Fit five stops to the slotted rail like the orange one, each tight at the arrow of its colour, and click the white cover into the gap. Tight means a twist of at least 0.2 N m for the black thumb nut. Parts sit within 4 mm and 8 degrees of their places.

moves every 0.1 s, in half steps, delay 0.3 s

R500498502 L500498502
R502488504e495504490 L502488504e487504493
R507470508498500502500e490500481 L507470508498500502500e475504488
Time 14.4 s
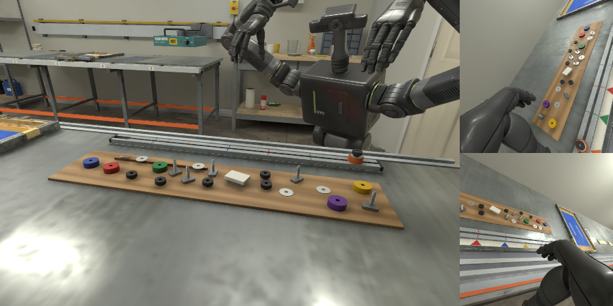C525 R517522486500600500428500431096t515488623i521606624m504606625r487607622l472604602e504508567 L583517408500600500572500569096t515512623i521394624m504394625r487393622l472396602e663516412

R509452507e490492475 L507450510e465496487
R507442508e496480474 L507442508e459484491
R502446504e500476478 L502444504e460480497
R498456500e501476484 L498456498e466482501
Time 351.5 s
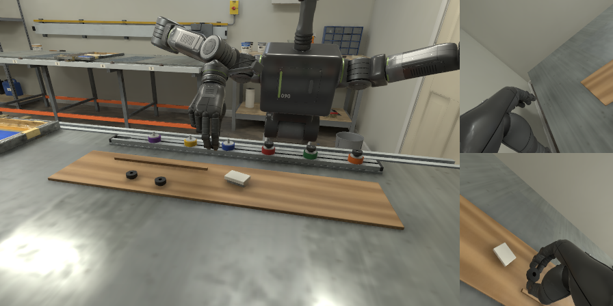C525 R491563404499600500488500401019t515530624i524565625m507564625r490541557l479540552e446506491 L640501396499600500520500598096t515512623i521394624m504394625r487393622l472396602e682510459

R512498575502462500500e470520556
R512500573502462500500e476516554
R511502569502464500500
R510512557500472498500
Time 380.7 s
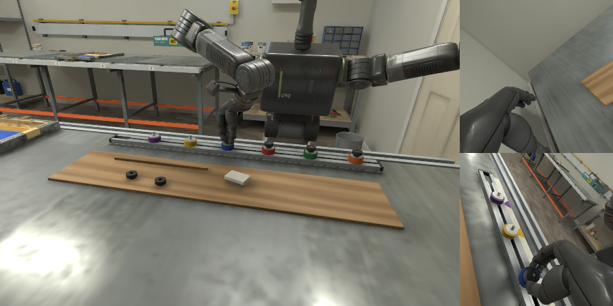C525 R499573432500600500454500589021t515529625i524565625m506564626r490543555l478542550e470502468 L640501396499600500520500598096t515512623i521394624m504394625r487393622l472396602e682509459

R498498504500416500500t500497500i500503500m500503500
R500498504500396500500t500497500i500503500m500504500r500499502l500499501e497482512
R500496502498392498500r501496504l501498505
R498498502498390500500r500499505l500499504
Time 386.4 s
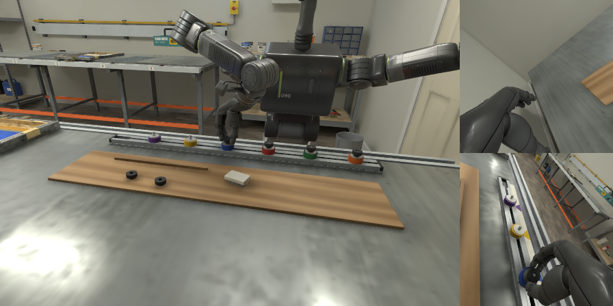C525 R499573432500600500427500569026t515526624i524568625m507568625r490543556l478542551e469502469 L640501396499600500520500598096t515512623i521394624m504394625r487393622l472396602e682509459

R498498502500392500500i500501500r500498507l501498506e469488535
R498498502500392500500r500499504l500500503
R498498504500392500500r500500504l500500503
R498498504500392500500r500500502l500500502e435510565
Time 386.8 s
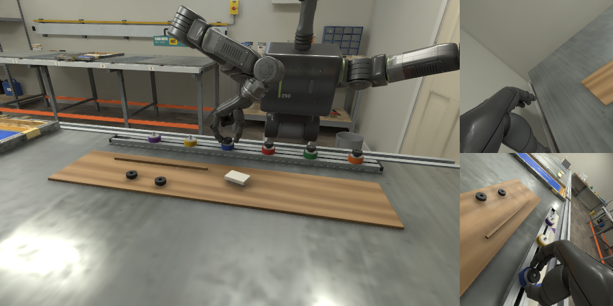C525 R499573432500600500400500499030t515524624i524569625m507570625r490542560l478540554e464499474 L640501396499600500520500598096t515512623i521394624m504394625r487393622l472396602e682510459

R498498502500392500500r500500502
R500498502500390500500r500500502
R498498502498390498500r500500502l501500501e429542594
R498498502498394498500r500499501
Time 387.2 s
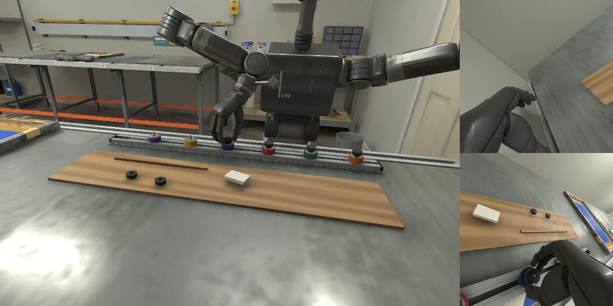C525 R499573432500600501428500430030t515524624i524570625m507570625r490541564l478540558e452500487 L640501396499600500520500598096t515512623i521394624m504394625r487393622l472396602e682509459

R496498502500398498500r500499501
R496498502500404500500l500499501
R496498500500414498500
R498498500498428498500e486522529
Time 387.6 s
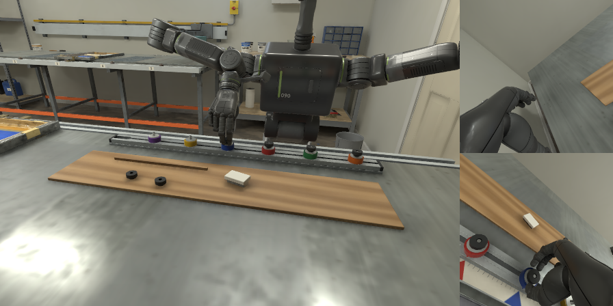C525 R500573433499600501496501400030t515524624i524570625m507570625r490540566l479540559e439509505 L640501396499600500520500598096t515512623i521394624m504394625r487393622l472396602e682509459

R498498500498458498500
R500496500500486498500
R500498502
hold
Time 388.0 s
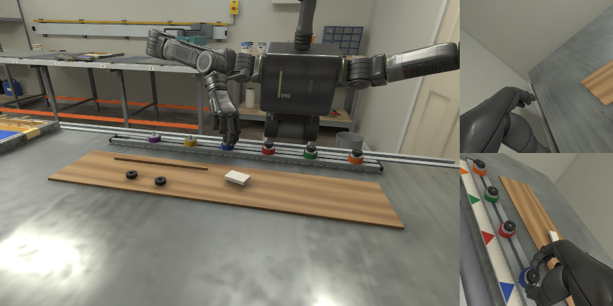C525 R499573432499600499544500410030t515524624i524570625m507570625r490540566l478539560e435514511 L640502396500600500520500598096t515512623i521394624m504394625r487393622l472396602e682510459

hold
hold
hold
R500500502
hold
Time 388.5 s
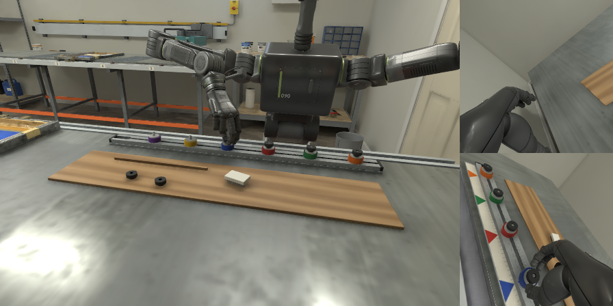C525 R499573432500600500544500410030t515524624i524570625m507570625r490540566l478539560e435514512 L640501396500600500520500598096t515512623i521394624m504394625r487393622l472396602e682510459

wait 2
R498498502500504500500t500503500i500497500m500496500
R496498502500508500500t500504500i500496500m500495500
R498498502500510500500t500504500i500496500m500495500
R500496502500510500500t500504500i500496500m500494500
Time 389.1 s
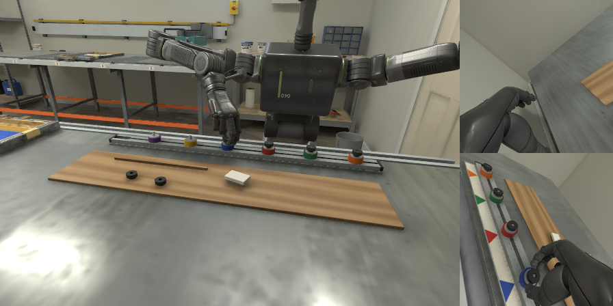C525 R499573433500600500544500410029t515525624i524569625m506569625r490540566l478539560e435514511 L640501396500600500520500598096t515512623i521394624m504394625r487393622l472396602e682510459

R500496502500510500500t500504500i500496500m500494500
R500498502500508500500t500499500i500495500m500499499
R500498502500506500500t501506498i499498499m500496498
Rt502517495i498494498m499491496r500500497l501501498
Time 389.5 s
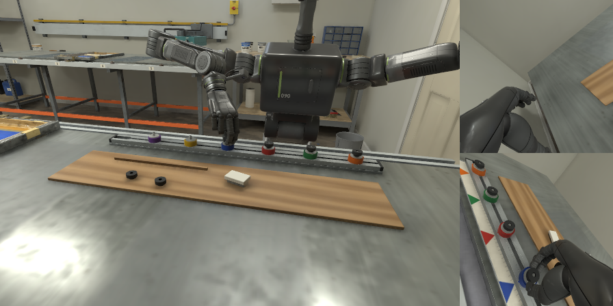C525 R499573432500600500537500407021t515528625i524565625m507564626r490540566l478539560e435514511 L640501396500600500520500598096t515512623i521394624m504394625r487393622l472396602e682510459

Rt503526491i498490496m499487494
Rt502520494i499492497m499490496r500500497l501500497
Ri499491497m500490496r500500497l501500497
Rr500500497
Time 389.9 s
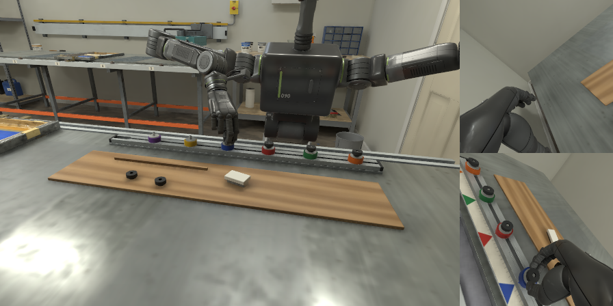C525 R499573433500600500534500406018t515530624i523564625m506563625r490540564l479540558e435514511 L640501396500600500520500598096t515512623i521394624m504394625r487393622l472396602e682510459

Rr500500497l500500498
R500496502r500500497l500500498
hold
Rr500501497l500501498
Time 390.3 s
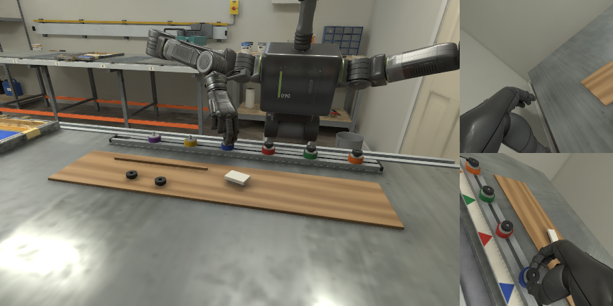C525 R499573433500600500534500406018t515530624i524563625m506563625r490540561l479540555e435514511 L640501396500600500520500598096t515512623i521394624m504394625r487393622l472396602e682510459

hold
hold
R500496502500514500500r499501499l500501498
R502496502500530500500
R502496502500538500500
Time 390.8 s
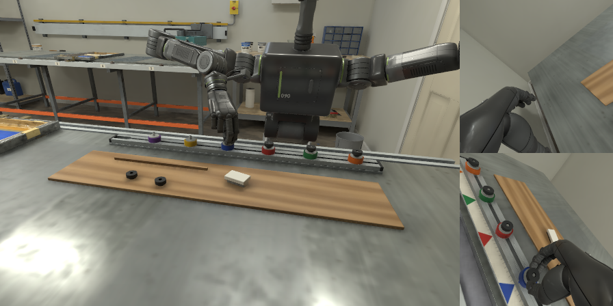C525 R499573433500600500534500406018t515530624i524563625m506563625r490541557l479540553e435514511 L640501396500600500520500598096t515512623i521394624m504394625r487393622l472396602e682510459

R504496502498540500500r500502499e514478477
R504496502498540502500t503520493i498491497m499488495
R504496502500540502500t504523492i498490497m499487495
R502496500500540500500t505525491i498488497m499486494
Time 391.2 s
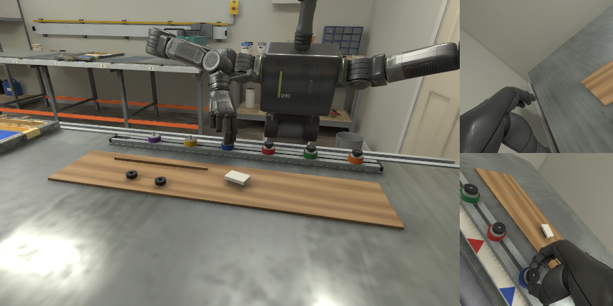C525 R499573433500600500511500401018t514530624i524563625m506563625r490542557l478541551e437511508 L640501396500600500520500598096t515512623i521394624m504394625r487393622l472396602e682510459

R502496500500544500500t505526490i498488496
R502496502500560500500m500486494
R504496502500582500500t506527490e551456428
R504496502500594500500
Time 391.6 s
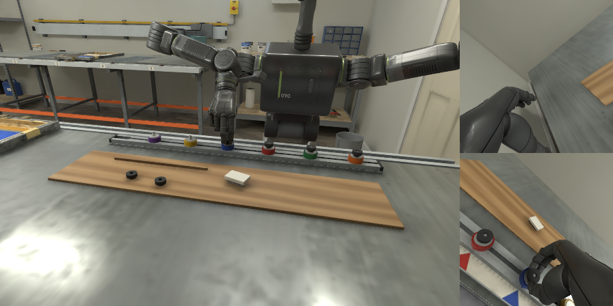C525 R499573432500600500482500402017t513530624i524562625m505562625r490543556l478541551e440507502 L640501396500600500520500598096t515512623i521394624m504394625r487393622l472396602e682510459

R502496502500596502500
R502496502500596502500e572472422
R502496502502596500500
R502496502502588500500
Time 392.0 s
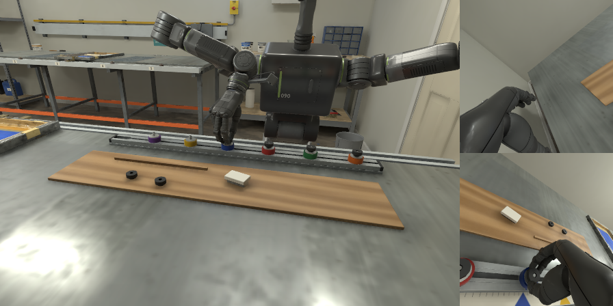C525 R499573432500600500429500429017t513531624i524563625m506563626r490543556l478541551e451500487 L640501396500600500520500598096t515512623i521394624m504394625r487393622l472396602e682510459

R502496502502578500500
R502496502500570500500e539498465
R502496502500570500500
R502496502500570500500t509525490i497487495m499484492
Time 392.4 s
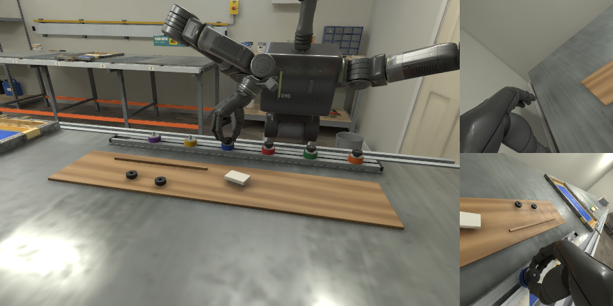C525 R500573432500600500402500482016t512531624i524563625m506563626r490543556l478541551e462498476 L640501396500600500520500598096t515512623i521394624m504394625r487393622l472396602e682510459

R500496502502570498500
R500496502502570498500
R502496504502568498500e517506485
R502496504500552500500t511525490m501485493
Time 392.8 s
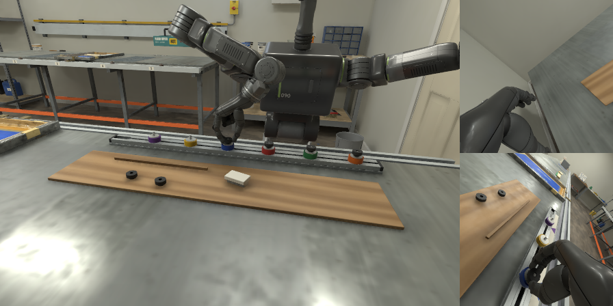C525 R500573432499600499403499524016t511532623i525563625m505563626r490543556l478541551e467499472 L640501396500600500520500598096t515512623i521394624m504394625r487393622l472396602e682509459

R502496504500536500500
R500496502500526498500
R500496500500524498500t513524491i497486495
R500496500500526498500
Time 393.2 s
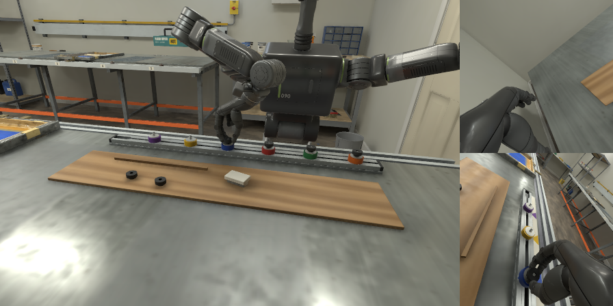C525 R500573432499600500422499563015t510532623i524563625m507563625r490543556l478541551e470500469 L640501396499600500520500598096t515512623i521394624m504394625r487393622l472396602e682510459

R500496500500524498500t514525490i497486495
R500496500500524498500
R500496500500524498500t515525490
R500496500500526498500
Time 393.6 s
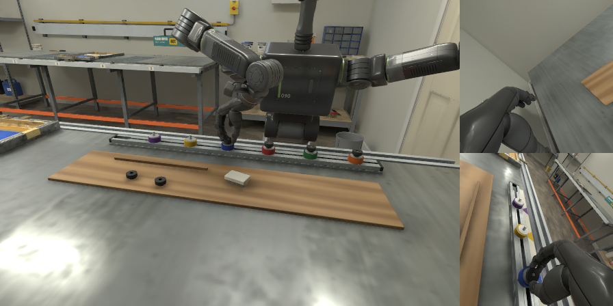C525 R500573432499600500433500574015t510532623i524563625m508563625r490543556l478541551e470502468 L640501396500600500520500598096t515512623i521394624m504394625r487393622l472396602e682510459

R500496500500526498500t516525490
R500496500500524500500
R500496500500524500500t517525490i497485495
hold
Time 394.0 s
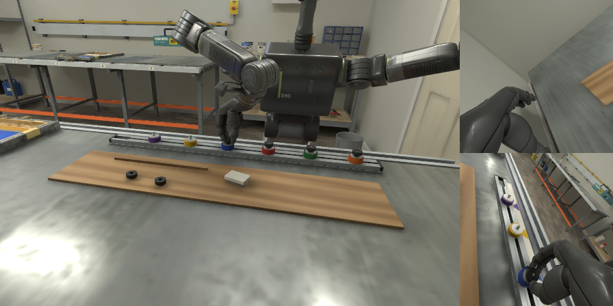C525 R500573432500600500446499584015t510532623i524563625m508563625r490543556l478541551e470503468 L640501396500600500520500598096t515512623i521394624m504394625r487393622l472396602e682510459

R498496498498508498500
R496496498t517525489i496483493m498489495
hold
hold
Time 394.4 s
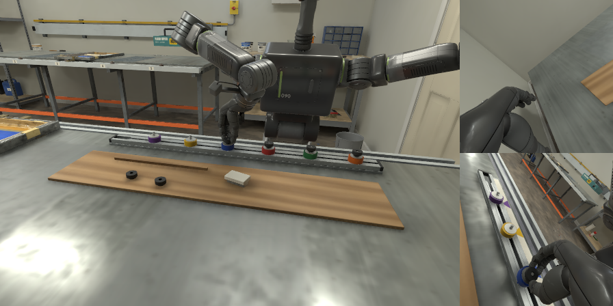C525 R500573433499600501455499589014t511533623i525564625m507560624r490543556l478541551e470503468 L640501396499600500520500598096t515512623i521394624m504394625r487393622l472396602e682510459

R498498502500500500500i495482493m500492496
hold
Rm501494497
Rt517525489i497482494m501494498
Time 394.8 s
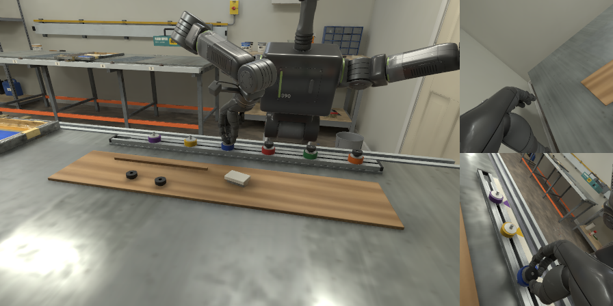C525 R500573433499600500455499589012t511533623i525564625m505558623r490543556l478541551e470503468 L640502396499600500520500598096t515512623i521394624m504394625r487393622l472396602e682510459

R498498502500500500500
Ri497481493
hold
Ri495480492
Rt511518493i496486495m500496498
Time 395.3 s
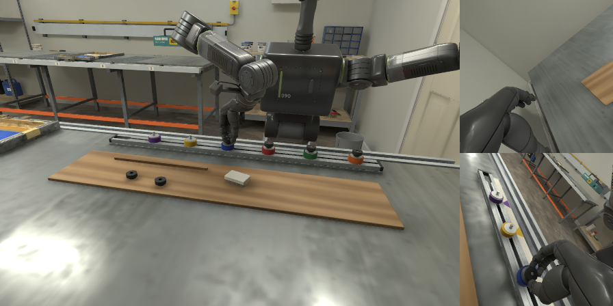C525 R501573433499600501454499589013t513533623i525565625m506557624r490543556l478541551e470503467 L640501396499600500520500598096t515512623i521394624m504394625r487393622l472396602e682510459

R494496498498500498500t504505499i499496499m500499500
R494496496498496496500t500499500i501500500m500501500
R494496496500494498500i501501500m500501500
R494498498500492498500t501498500i500502500m500501500
R494498498500492500500t501498500i500502500m500502500
R494498500498482500500t502493500i499505500m500508500r500499502l500499501
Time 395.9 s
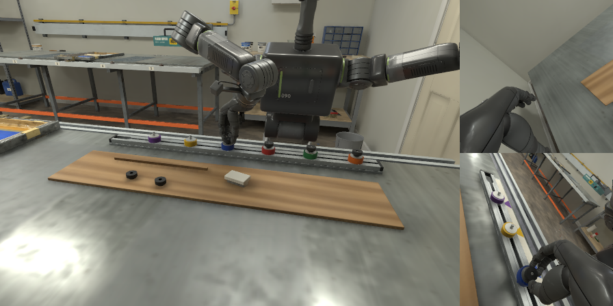C525 R501573433500600500452500588016t512531623i526567625m506559624r490543556l478541551e470503468 L640501396499600500520500598096t515512623i521394624m504394625r487393622l472396602e682509459

R494498500498448500500m501510500r500497503l500499503
R496498500500416500500t502495501i499502500m501510501r500498506l501498506e505480508
R500498502500398500500i499499500r500499504e509462515
R500498504500394500500i499498500m500501501r500500503l500500503
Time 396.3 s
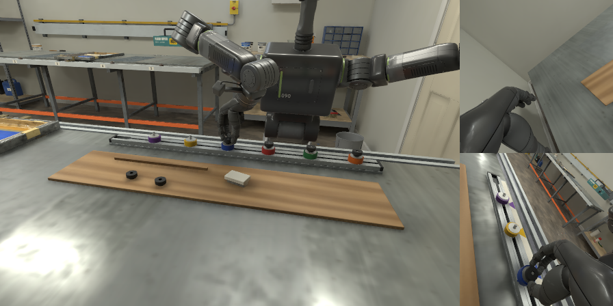C525 R500573432500600500443500582025t513527623i525570626m506565624r490542557l478541551e469502468 L640502396499600500520500598096t515512623i521394624m504394625r487393622l472396602e682510459

R500498504500394500500i499498500m500498500r500500502l500500503e484474529
R498498502500396500500r500500502l500500502
R498498502500396500500r500500502
R498498502500396500500r500500502l501500501
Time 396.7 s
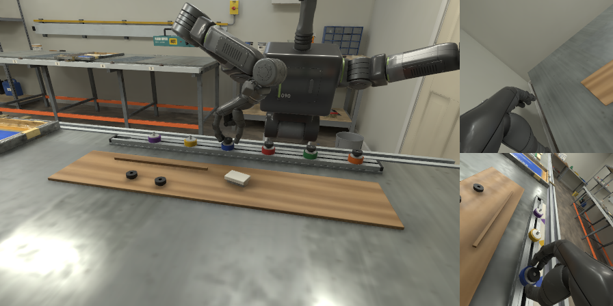C525 R500573432500600500403500525032t515524624i524570626m506571626r490540562l478539557e468496473 L640501396499600500520500598096t515512623i521394624m504394625r487393622l472396602e682510459

R500498502500396500500r500500502
R500496502500396500500
R500498504500396500500
R498498504498404500500
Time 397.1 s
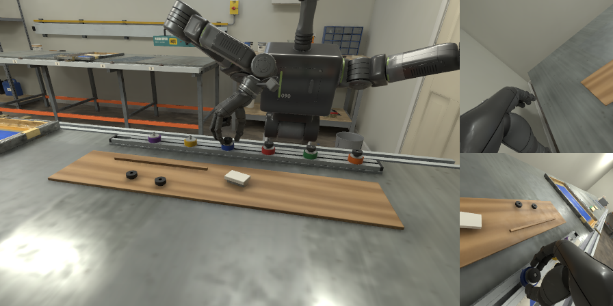C525 R500573432500600500412500453031t515524624i524570626m506570625r490540565l479539559e457497483 L640501396499600500520500598096t515512623i521394624m504394625r487393622l472396602e682510459

R498498502498442500500
R498498500500478498500
hold
hold
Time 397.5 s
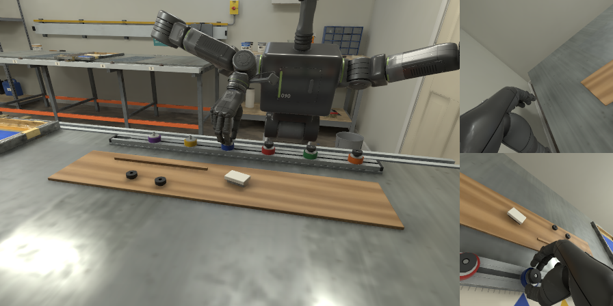C525 R500573432499600500461500408031t515524624i524570626m506570625r490540566l479539559e444504496 L640501396499600500520500598096t515512623i521394624m504394625r487393622l472396602e682510459

hold
hold
R498498504
R496500504
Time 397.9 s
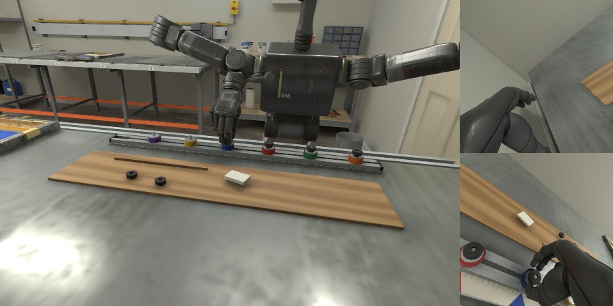C525 R500573432500600500465500406031t515524624i524570626m506570625r490540566l479539559e444504497 L640501396500600500520500598096t515512623i521394624m504394625r487393622l472396602e682510459

hold
hold
hold
R496498502500504500500t500504500i500496500m500497500
R492498503500508500500t500505500i500495500m500495500
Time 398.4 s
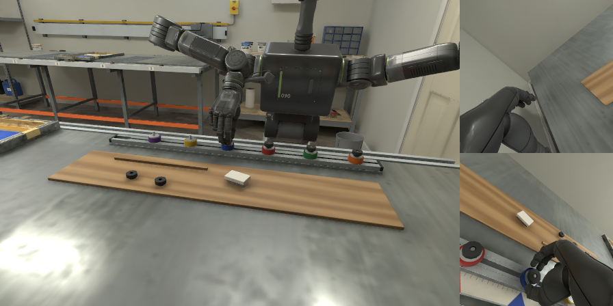C525 R500573432500600500465500406031t515524624i524570626m506570625r490540566l479539559e444504497 L640501396500600500520500598096t515512623i521394624m504394625r487393622l472396602e682510459

R494498502500510500500t500505500i500494500m500495500
R496498502500510500500t500505500i500494500m500495500
R498498502500514500500t500500499i500499500m500495500
R500498502498520500500m500495500
R500498502500536500500t500507499i499495499m500498499e528478468
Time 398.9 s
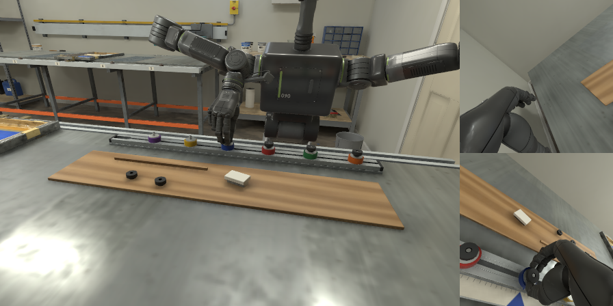C525 R499573432500600500460500408022t515527625i524565626m506565625r490540566l479539559e444504497 L640501396500600500520500598096t515512623i521394624m504394625r487393622l472396602e682510459

R500498504500550500500t502518496i499489497m499494497r500500498l500500498
R500498502500558502500t503524493i498487496m499492495r500500497
R500498502500560502500t504521493l501500497
R498498502500560500500t505522493i497487496m500491497r500500497
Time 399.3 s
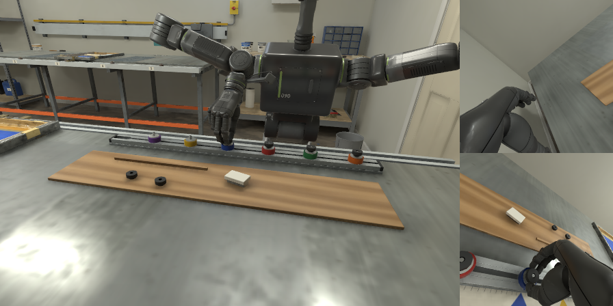C525 R499573432501600500443500418020t514528624i524564626m506562626r490540566l479539559e449501491 L640501396500600500520500598096t515512623i521394624m504394625r487393622l472396602e682509459

R498498502500562500500t508524492i497486496m500489496r500500497l501500498e545488456
R498498502500562500500t511527490i497485495m500487495l500500498
R498498502500562500500t513528490m499486494r500500497l500500498
R498498502500560500500t516528489l500500498
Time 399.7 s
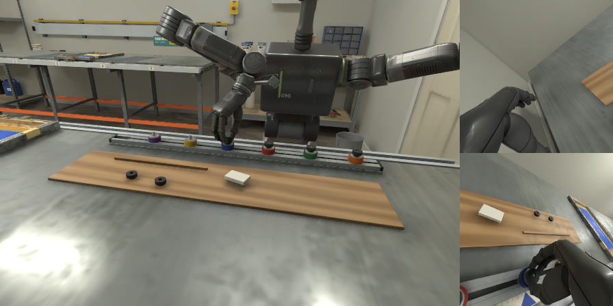C525 R499573432500600500414500448016t509531624i524561625m506562625r490540562l480539556e457498482 L640502396500600500520500598096t515512623i521394624m504394625r487393622l472396602e682510459

R500498502500558500500t518528489r500501497l500501498
R500498502500546500500t520527489i496485494l500501498
R500496498500532498500t520526490m500491496e517498487
R500496494500522498500t511524491i497485494m500492496r499501499l500501499
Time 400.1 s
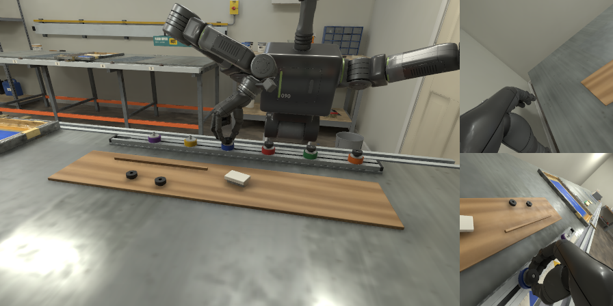C525 R499573433500600500401500488012t505533623i525561626m506560625r490540559l479539554e464498475 L640501396500600500520500598096t515512623i521394624m504394625r487393622l472396602e682510459

R500496494498520500500t511526491i498483494m500491496l500501499
R500496494498520500500
R500496494498524498500i497483494r500501499l500501499
R499496492498536498500t513522491i495483494m499490496
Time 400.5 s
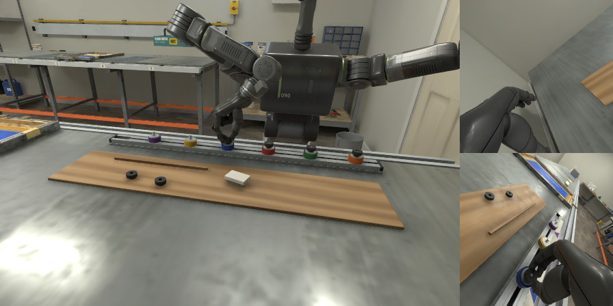C525 R499574434500600501401500510008t506536622i524562626m506556623r490541557l479541552e466498473 L640501397500600500520500598096t515512623i521394624m504394625r487393622l472396602e682509459

R499496492498546498500
R502496494498534500500
hold
R502498496500502498500
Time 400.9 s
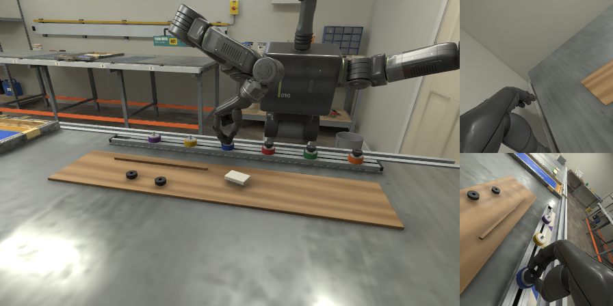C525 R499574434500600501405499531002t502541620i525560626m506555623r490542556l478542551e468499471 L640501396500600500520500598096t515512623i521394624m504394625r487393622l472396602e682509459

hold
R502500496498500498500
hold
Rt514510497i497484494r500501500
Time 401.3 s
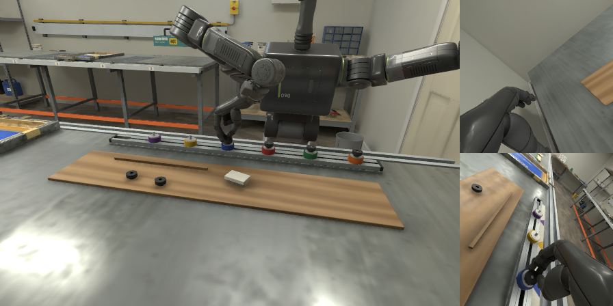C525 R499573433499600501409499542000t501547618i524559626m506556624r490542556l478542551e468500470 L640501396500600500520500598096t515512623i521394624m504394625r487393622l472396602e682509459

R500498502500500500500
hold
hold
Rt514513496i497483494m499487494
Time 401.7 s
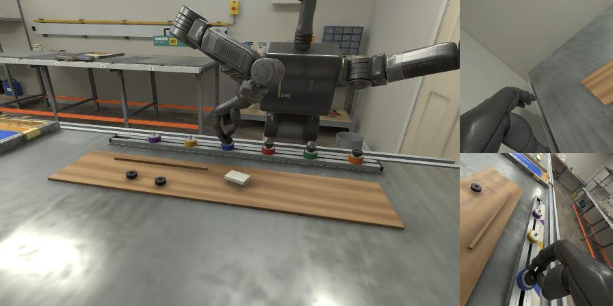C525 R498573433499600501409499543000t503550617i524559626m506556625r490543556l478542551e468500471 L640501396500600500520500598096t515512623i521394624m504394625r487393622l472396602e682509459

R500498502500500500500
hold
Rt514514495i496483493m500486493
Rt514514494m500487493
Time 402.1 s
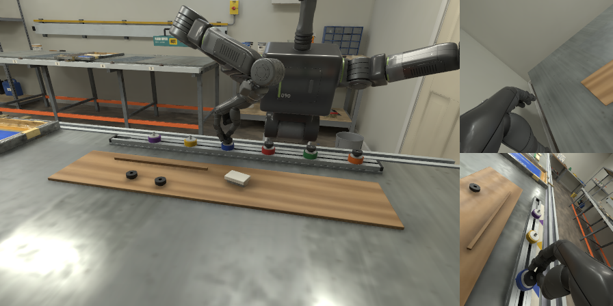C525 R498573434499600501410498543000t503549618i525557626m506556625r490543556l478542551e468499471 L640501396500600500520500598096t515512623i521394624m504394625r487393622l472396602e682509459

Ri495483493
Rt512509495i495486494m497490494l500500501
Rt510494501i497497497m499501498r500498504l501498502
Rt508477504i499510499m499514501r500497508l501497504
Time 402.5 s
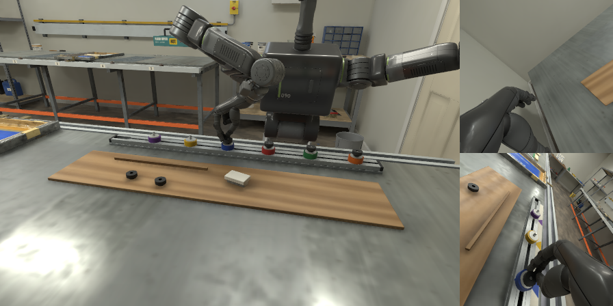C525 R498573434499600502410498543000t504550618i526556626m508556625r490543556l478542551e468499471 L640501396500600500520500598096t515512623i521394624m504394625r487393622l472396602e682509459

R502498500t508471506i500515500m500518502r500498506l501498508
Rt509468506i500517500l500499506
Rt510471505i500509500m500507500r500500502l500500504
Rt513476504i499502500m500501499r500500502
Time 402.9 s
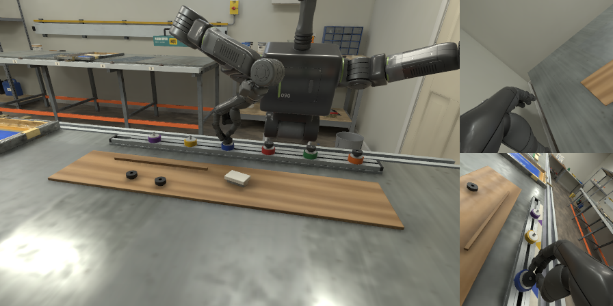C525 R498572434499600502410498543010t506540618i524564625m507567626r490540563l479539555e468499471 L640501397499600500520500598096t515512623i521394624m504394625r487393622l472396602e682509459

Rt505494501r500500502
Rt500505501r500500502
Rt497509500
Rt497508501m500499500
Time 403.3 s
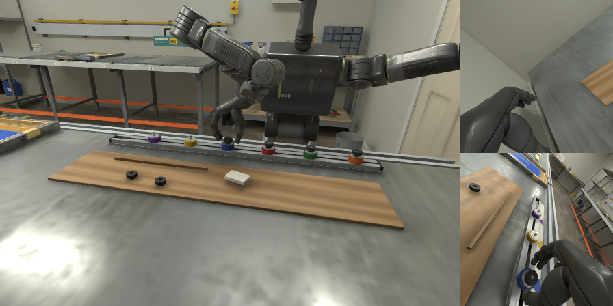C525 R499573433499600502410498543047t519511624i524573625m507573626r490540565l479539559e468500470 L640502396500600500520500598096t515512623i521394624m504394625r487393622l472396602e682509459

Rt498505500
hold
Rt500502500i500497500m500497500
R500500498498494498500t500503499i500498499m500498499
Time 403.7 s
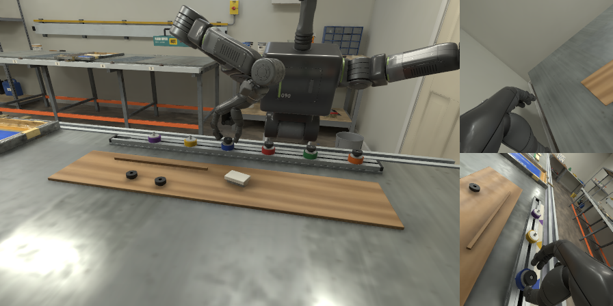C525 R499573434499600501410498543037t515520625i523572625m507573626r490540566l479539559e468499471 L640501396499600500520500598096t515512623i521394624m504394625r487393622l472396602e682509459

R504500496498490498500t501511498i500494499m500494498r500500498l500500499
R502500496498488498500t500502500i500499500m500498500r499500500l501500500
R500500498498488500500t501508499i500496500m500496499r500500499l500500499
R498498500498490500500t500497501i500502501m500502501r500500501l500500501
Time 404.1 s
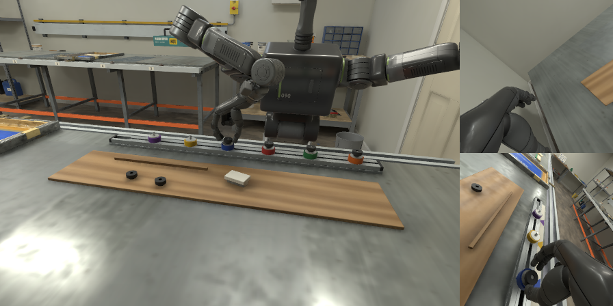C525 R499573433500600501408499540029t515525624i523569625m507569625r490540566l479539559e468499471 L640501396499600500520500598096t515512623i521394624m504394625r487393622l472396602e682509459

R498498502500484500500
R498498502500458500500t500496501
R498498502500428500500
R500498502500412500500
